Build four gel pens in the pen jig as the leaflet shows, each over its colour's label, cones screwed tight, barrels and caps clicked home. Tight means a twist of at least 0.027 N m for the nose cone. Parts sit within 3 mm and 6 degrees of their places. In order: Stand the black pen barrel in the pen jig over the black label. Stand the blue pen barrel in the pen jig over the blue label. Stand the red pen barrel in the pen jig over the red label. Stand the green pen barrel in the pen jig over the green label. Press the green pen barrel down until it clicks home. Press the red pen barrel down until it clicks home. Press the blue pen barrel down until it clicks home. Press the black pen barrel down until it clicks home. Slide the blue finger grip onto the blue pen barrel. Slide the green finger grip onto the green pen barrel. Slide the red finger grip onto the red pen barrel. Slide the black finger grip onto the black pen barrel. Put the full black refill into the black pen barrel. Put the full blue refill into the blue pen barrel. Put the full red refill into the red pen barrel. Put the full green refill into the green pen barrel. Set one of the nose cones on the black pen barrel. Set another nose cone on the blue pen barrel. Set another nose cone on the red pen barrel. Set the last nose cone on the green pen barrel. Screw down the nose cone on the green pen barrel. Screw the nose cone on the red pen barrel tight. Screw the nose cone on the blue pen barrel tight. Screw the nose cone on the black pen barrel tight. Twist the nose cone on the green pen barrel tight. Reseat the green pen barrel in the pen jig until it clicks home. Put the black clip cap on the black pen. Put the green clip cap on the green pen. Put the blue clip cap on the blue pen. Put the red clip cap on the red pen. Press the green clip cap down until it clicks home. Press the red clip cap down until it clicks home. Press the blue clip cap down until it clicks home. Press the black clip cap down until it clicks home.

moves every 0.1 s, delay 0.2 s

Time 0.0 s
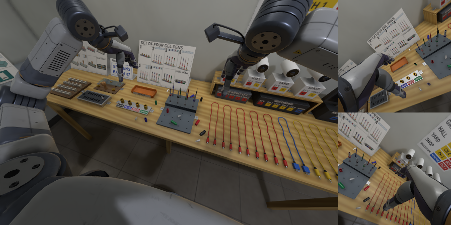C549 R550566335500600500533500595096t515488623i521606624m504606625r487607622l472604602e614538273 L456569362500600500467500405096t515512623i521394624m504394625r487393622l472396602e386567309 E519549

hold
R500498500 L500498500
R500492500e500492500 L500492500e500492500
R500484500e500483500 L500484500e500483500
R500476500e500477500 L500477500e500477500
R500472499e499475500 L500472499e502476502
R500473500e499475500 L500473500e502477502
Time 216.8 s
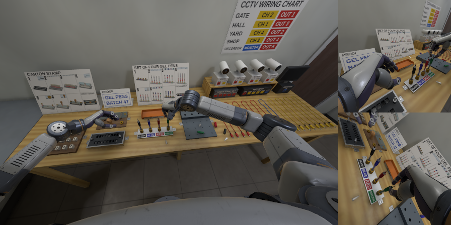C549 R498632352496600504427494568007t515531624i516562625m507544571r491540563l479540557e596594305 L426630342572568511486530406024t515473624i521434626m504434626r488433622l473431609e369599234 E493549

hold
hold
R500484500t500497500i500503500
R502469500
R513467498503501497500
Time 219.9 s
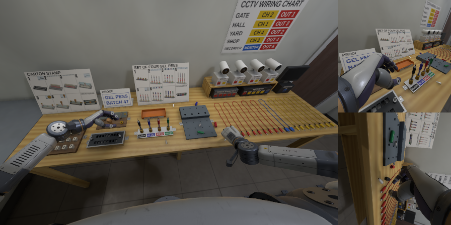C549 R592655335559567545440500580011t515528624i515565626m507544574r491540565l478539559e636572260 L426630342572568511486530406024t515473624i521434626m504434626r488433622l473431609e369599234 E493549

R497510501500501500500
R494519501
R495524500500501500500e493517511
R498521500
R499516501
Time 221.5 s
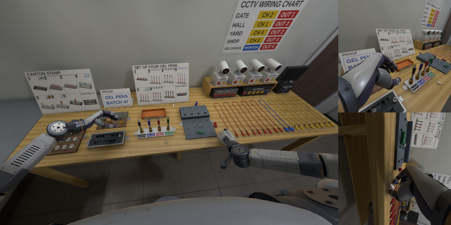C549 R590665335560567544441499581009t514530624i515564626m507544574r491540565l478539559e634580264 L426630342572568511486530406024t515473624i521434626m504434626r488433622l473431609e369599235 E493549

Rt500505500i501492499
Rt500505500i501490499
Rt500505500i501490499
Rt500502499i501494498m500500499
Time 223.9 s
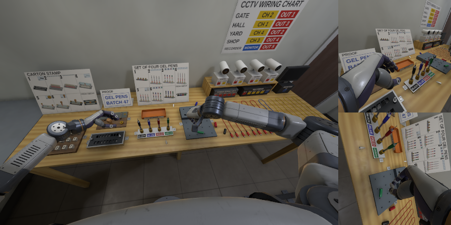C549 R532630341531595502430521569001t515535624i516558626m507544571r490540564l479539558e613584297 L426630342572568511486530406024t515473624i521434626m504434626r488433622l473431609e369599234 E493549

R449478507486497510500
R452483507486497511500e465500524
R456488507486497512500
R460493507485497513500
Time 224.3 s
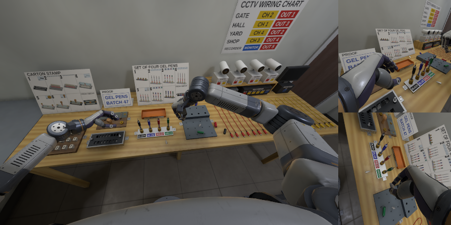C549 R511622343518597484424524561001t515535624i516558626m507544571r490540564l479539558e597584309 L426630342572568511486530406024t515473624i521434626m504434626r488433622l473431609e369599234 E493549

R462497507485497513500
R463500506485497513500
R463501506485497513500
R463502506485497514500
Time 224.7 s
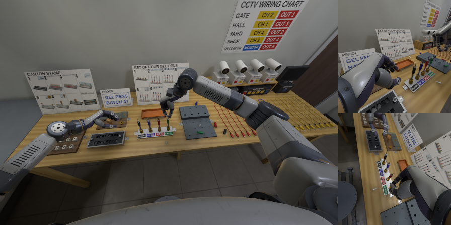C549 R496619345504594467418522553001t515535624i516558626m507544571r490540564l479539558e588586313 L426630342572568511486530406024t515473624i521434626m504434626r488433622l473431609e369599234 E493549

R463502506486498514500
R463502506486498514500
R462502506486498515500
R462502506486498515500
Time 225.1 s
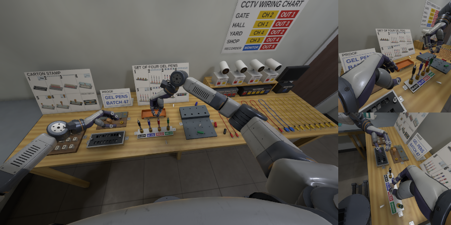C549 R478620347486583445412515545001t515535624i516558626m507544571r490540564l479539558e571593316 L426630342572568511486530406024t515473624i521434626m504434626r488433622l473431609e369599234 E493549

R462503505487498515500
R463503505487498515500
R467506505488499514500
R478512503492500509500
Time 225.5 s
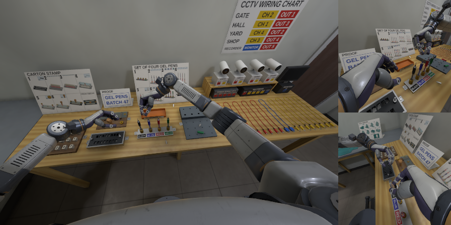C549 R464620349474568432409506540001t515535624i516558626m507544571r490540564l479539558e559596316 L426630342572568511486530406024t515473624i521434626m504434626r488433622l473431609e369599234 E493549

R490518501
R497514500
hold
hold
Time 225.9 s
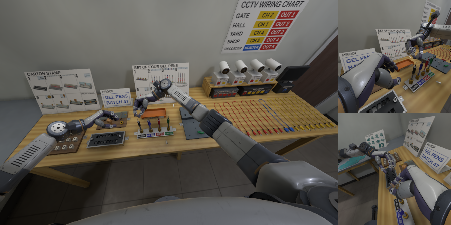C549 R456625349468558425408500539001t515535624i516558626m507544571r490540564l479539558e546598314 L426630342572568511486530406024t515473624i521434626m504434626r488433622l473431609e369599234 E493549

hold
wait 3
R500504499
R500508497499500499500
R500513497
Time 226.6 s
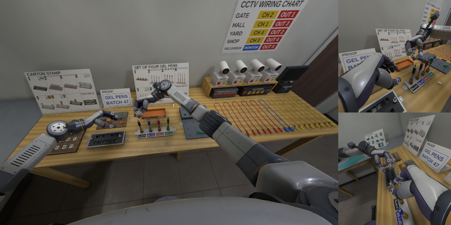C549 R456625350468558425408500540001t515535624i516558626m507544571r490540564l479539558e546599314 L426630342572568511486530406024t515473624i521434626m504434626r488433622l473431609e369599234 E493549

R500515499
R500515500
R500513500
R500511500
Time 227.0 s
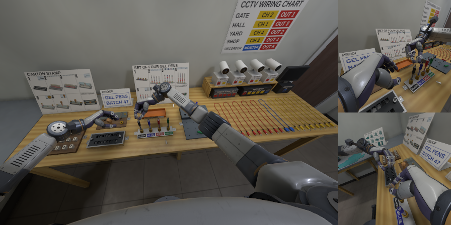C549 R456630349468558425408501540001t515535624i516558626m507544571r490540564l479539558e544600313 L426630342572568511486530406024t515473624i521434626m504434626r488433622l473431609e369599234 E493549

R500508500
R500504500
hold
R500502500
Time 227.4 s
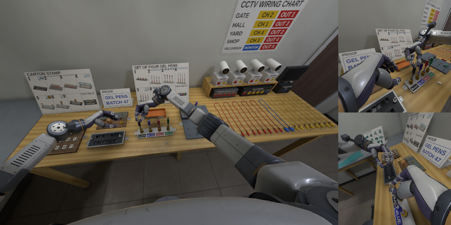C549 R456634349468558425408501540001t516535624i516558626m507544571r490540564l479539558e543601312 L426630342572568511486530406024t515473624i521434626m504434626r488433622l473431609e369599234 E493549

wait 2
Rt499502500i500498500
Rt499500500i500501500
Rt500498500i500502500
Rt500496500i499504500
Rt500493500i499507500m500500501r500500501
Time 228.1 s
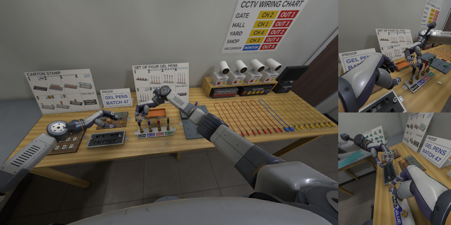C549 R456635349468558425408501540003t516534625i516559626m507544571r490540564l479539558e543601312 L426630342572568511486530406024t515473624i521434626m504434626r488433622l473431609e369599234 E493549

Rt500496500m500500502l500500501
Ri500503499r500500502
Rl500500501
Rm500500501
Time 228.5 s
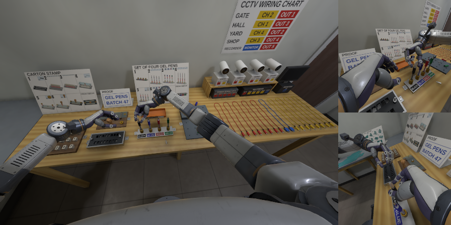C549 R456635349468558425408501540011t516528625i515565625m507544573r490540565l479539559e543601312 L426630342572568511486530406024t515473624i521434626m504434626r488433622l473431609e369599234 E493549

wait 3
R506491513
R512483525502500499500
R518487531508499497500
R522501528515499494500e508481510
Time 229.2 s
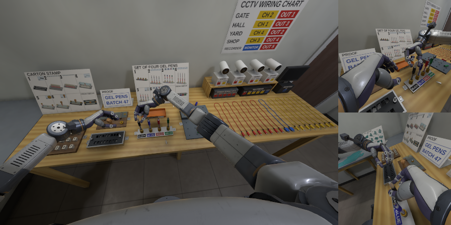C549 R458632352468558425408501540011t516528625i515565625m507544574r490540566l479539559e542597315 L426630342572568511486530406024t515473624i521434626m504434626r488433622l473431609e369599235 E493549

R525508527518500493500
R526510527519500493500
R526511527519500492500
R524511526519500492500
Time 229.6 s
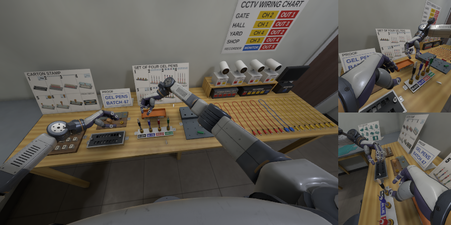C549 R465633363473572436408501539011t516528625i515565625m507544574r490540566l479539559e545592317 L426630342572568511486530406024t515473624i521434626m504434626r488433622l473431609e369599234 E493549

R521510523519500492500
R520510520519499493500
R519508519519499493500
R519509519519500492500
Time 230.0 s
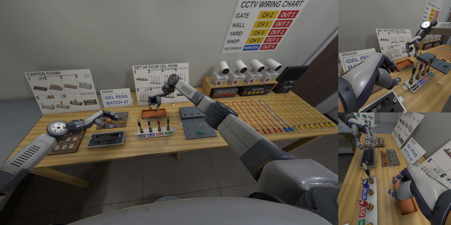C549 R477638375483590460408500539011t516528625i515565625m507544574r490540566l479539559e552590319 L426630342572568511486530406024t515473624i521434626m504434626r488433622l473431609e369599234 E493549

R518509519519500492500
R518510518519500492500
R518510518519500493500
R518510519519500493500e519500498
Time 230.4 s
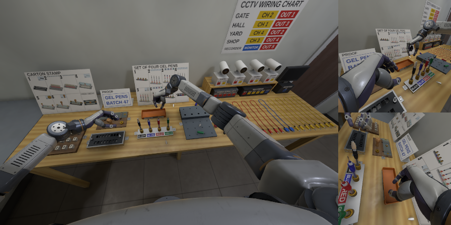C549 R484642383492598482408500539011t516528625i515565625m507544574r490540566l479539559e558591318 L426630342572568511486530406024t515473624i521434626m504434626r488433622l473431609e369599234 E493549

R519510519519499492500
R518510519519499492500
R518511519519500492500
R518511519519500493500
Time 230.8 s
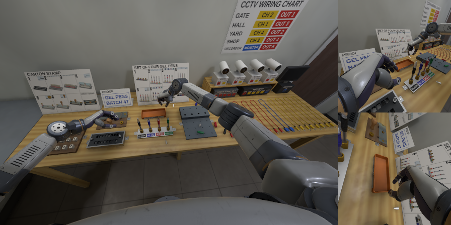C549 R492646391503600509408499538011t516528625i515565625m507544574r490540566l479539559e565591318 L426630342572568511486530406024t515473624i521434626m504434626r488433622l473431609e369599234 E493549

R519511519519500493500
R518511519519500492500
R518512519519500492500
R517511518518499493500
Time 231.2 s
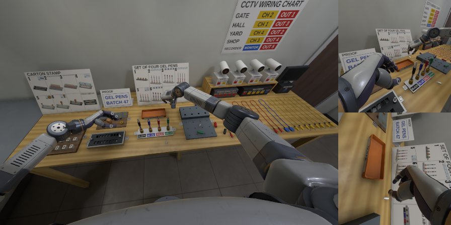C549 R501650401515591538407499538011t516528625i515565625m507544574r490540566l479539559e571594315 L426630342572568511486530406024t515473624i521434626m504434626r488433622l473431609e369599234 E493549

R515510515515499494500
R511506511512500495500
R506504506
hold
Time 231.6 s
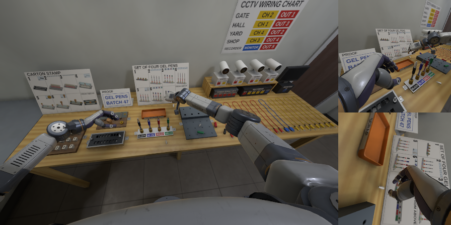C549 R507654408522580556407500537011t516528625i515565625m507544574r490540566l479539559e572597314 L426630342572568511486530406024t515473624i521434626m504434626r488433622l473431609e369599234 E493549

hold
R500500500
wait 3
R501510501
R501520501
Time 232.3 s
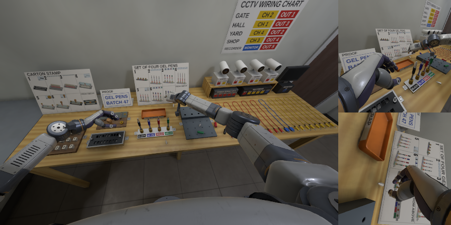C549 R509655410524576561407500537011t516528625i515565625m507544574r490540566l479539559e572598313 L426630342572568511486530406024t515473624i521434626m504434626r488433622l473431609e369599234 E493549

R500524500
R499520500501500500500
R500516500
R500511500
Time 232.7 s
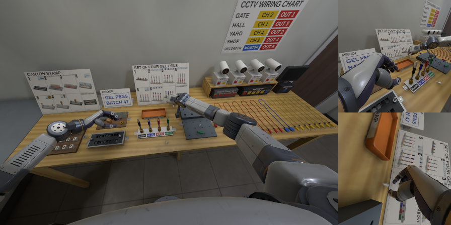C549 R509662410524576561407500537011t516528625i515565625m507544574r490540566l479539559e568601312 L426630342572568511486530406024t515473624i521434626m504434626r488433622l473431609e369599234 E493549

R500506500
hold
Rt501501500
hold
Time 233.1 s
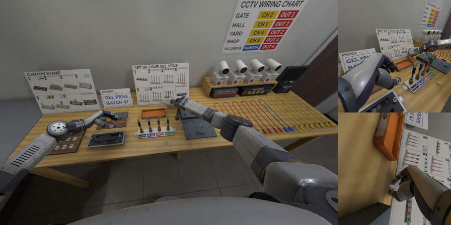C549 R509665411524575561407500537011t514528625i515565625m507544574r490540566l479539559e567602312 L426630342572568511486530406024t515473624i521434626m504434626r488433622l473431609e369599235 E493549

hold
Rt501506500i500496501
Ri500496500
Rt501506500i501494500
Rt501506500i501493500
Rt501506500
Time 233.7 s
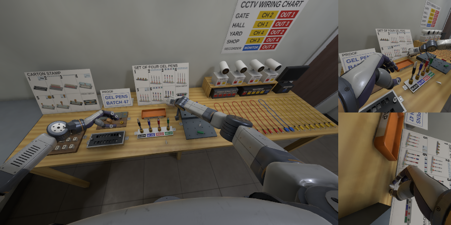C549 R509665411524575561407499537007t514532625i515563626m507544574r490540566l479539559e567602312 L426630342572568511486530406024t515473624i521434626m504434626r488433622l473431609e369599235 E493549

R502503500t500506499i501492499
Rt500503499i501494498m499499499
Rr500500499l500500499
Rm500500498r500500498
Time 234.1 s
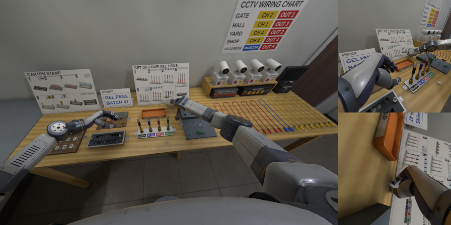C549 R508665411524575562407499537001t515536625i515560627m507544574r490540566l479539559e567602312 L426630342572568511486530406024t515473624i521434626m504434626r488433622l473431609e369599235 E493549

Rl500500498
hold
hold
R501488498498500499500
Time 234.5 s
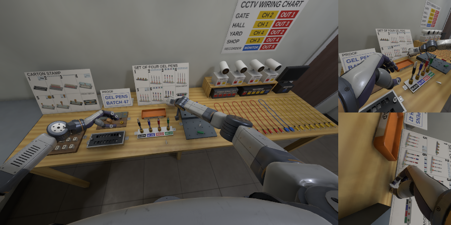C549 R508665411524575562407499537001t515536625i515560626m506544572r490540564l479539558e567602312 L426630342572568511486530406024t515473624i521434626m504434626r488433622l473431609e369599235 E493549

R499475495496500500500
R495471492492501503500
R491480487486501506500
R488486484482501507500
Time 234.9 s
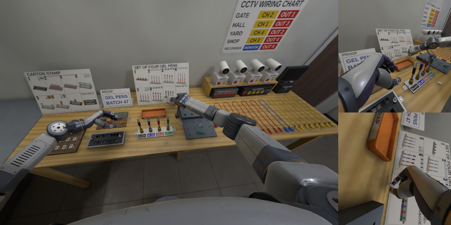C549 R508659409524577559407500537001t515535625i516559626m506544572r490540564l479539557e570600312 L426630341572568511486530406024t515473624i521434626m504434626r488433622l473431609e369599234 E493549

R488487483482501507500
R488487482482501507500e499488506
R488487482482501507500
R488488483482501507500
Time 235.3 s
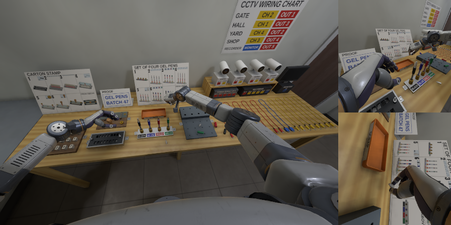C549 R503653401515592536408500539001t515535625i516559626m506544572r490540564l479539557e571594315 L426630342572568511486530406024t515473624i521434626m504434626r488433622l473431609e369599234 E493549

R488489483481501507500
R488489483481501507500
R488489483482501507500
R489489483482501507500
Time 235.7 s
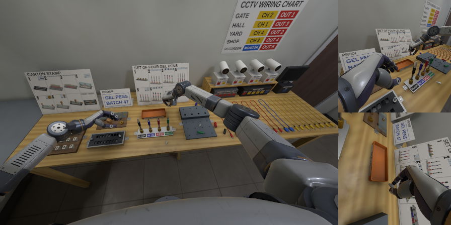C549 R497649393506599511408501540001t515535625i516559626m506544572r490540564l479539557e568592317 L426630342572568511486530406024t515473624i521434626m504434626r488433622l473431609e369599234 E493549

R488488483482501507500
R488489483482501507500
R488489482482501507500
R489490482481501506500
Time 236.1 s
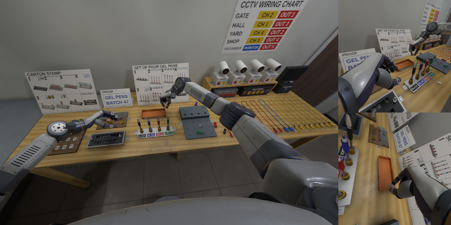C549 R493645386497599489409502541001t515535625i516559626m506544572r490540564l479539557e565591318 L426630342572568511486530406024t515473624i521434626m504434626r488433622l473431609e369599234 E493549

R489490483482501506500
R488490483482501506500
R488491482482501506500
R488491482481501506500
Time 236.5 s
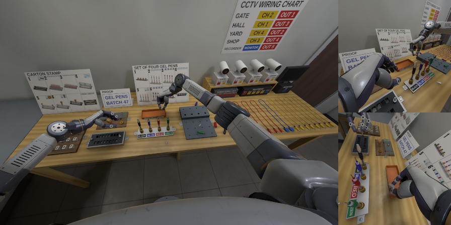C549 R487639377487591461409504541001t515535625i516559626m506544572r490540564l479539557e559590319 L426630342572568511486530406024t515473624i521434626m504434626r488433622l473431609e369599234 E493549

R488491482481501506500
R488491482482501506500
R488491482482501506500
R488491482482501506500
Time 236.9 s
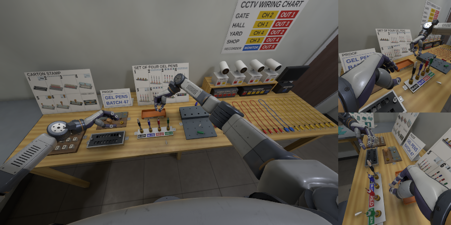C549 R482636369480579442409507541001t515535625i516559626m506544572r490540564l479539557e555590319 L426630342572568511486530406024t515473624i521434626m504434626r488433622l473431609e369599234 E493549

R487491481482500506500
R484489476483500506500e498508497
R482487472485501505500
R485488475488501503500
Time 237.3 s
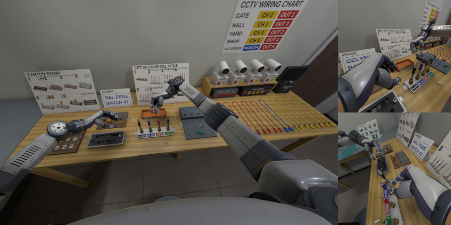C549 R477631361473560425409509540001t515535625i516559626m506544572r490540564l479539557e550592318 L426630342572568511486530406024t515473624i521434626m504434626r488433622l473431609e369599234 E493549

R489490482492500503500
R494495491
R497498496
hold
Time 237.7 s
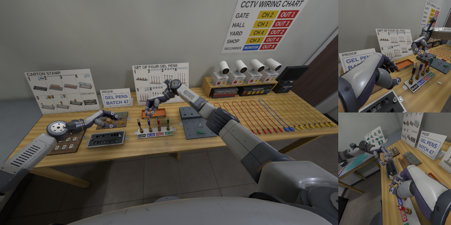C549 R471626351470547417408510539001t515535625i516559626m506544572r490540564l479539557e553597316 L426630342572568511486530406024t515473624i521434626m504434626r488433622l473431609e369599235 E493549

hold
hold
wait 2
R499502500497500498500
R498505500495500497500
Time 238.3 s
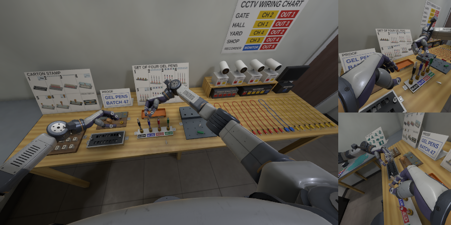C549 R471626351470547417408510539001t515535625i516559626m506544572r490540564l479539557e553597315 L426630342572568511486530406024t515473624i521434626m504434626r488433622l473431609e369599234 E493549

R498505500496500497500
R499505500497500497500
R500508500
R500512500
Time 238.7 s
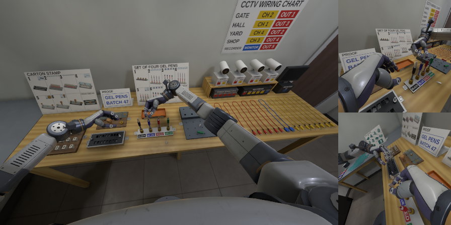C549 R470627351472543414409516538001t515535625i516559626m506544572r490540564l479539557e550596316 L426630342572568511486530406024t515473624i521434626m504434626r488433622l473431609e369599234 E493549

R500514500
R500513500
R500511500
R500508500
